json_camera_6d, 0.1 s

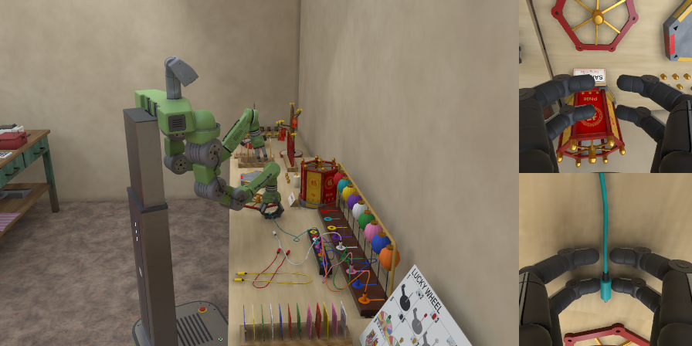R 59 226 2348, 0 94 34, -96 10 -26, 9, tips 19 -13 130, 18 12 131, -18 13 131, -18 -13 131. L 17 -73 2478, 25 84 48, -12 -46 88, 21, tips 19 18 131, 18 -18 131, -18 -19 131, -18 19 131. Base. Camera 1019, 0 -94 -34
{"right": {"position": [0.059, 0.226, 2.348], "rotation": [0.278, 0.330, -0.902, -0.961, 0.096, -0.261], "gripper": 0.009, "thumb": [0.019, -0.013, 0.130], "index": [0.018, 0.012, 0.131], "middle": [-0.018, 0.013, 0.131], "ring": [-0.018, -0.013, 0.131]}, "left": {"position": [0.017, -0.073, 2.478], "rotation": [-0.960, 0.279, 0.016, -0.120, -0.464, 0.877], "gripper": 0.021, "thumb": [0.019, 0.018, 0.131], "index": [0.018, -0.018, 0.131], "middle": [-0.018, -0.019, 0.131], "ring": [-0.018, 0.019, 0.131]}, "base": [0.000, 0.000, 0.000]}

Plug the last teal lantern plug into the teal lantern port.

{"right": {"position": [0.059, 0.226, 2.348], "rotation": [0.278, 0.329, -0.902, -0.961, 0.096, -0.261], "gripper": 0.002, "thumb": [0.019, -0.010, 0.130], "index": [0.018, 0.007, 0.131], "middle": [-0.018, 0.014, 0.131], "ring": [-0.018, -0.014, 0.131]}, "left": {"position": [0.018, -0.073, 2.478], "rotation": [-0.960, 0.279, 0.016, -0.120, -0.464, 0.878], "gripper": 0.021, "thumb": [0.019, 0.018, 0.131], "index": [0.018, -0.018, 0.131], "middle": [-0.018, -0.019, 0.131], "ring": [-0.018, 0.019, 0.131]}, "base": [0.000, 0.000, 0.000]}
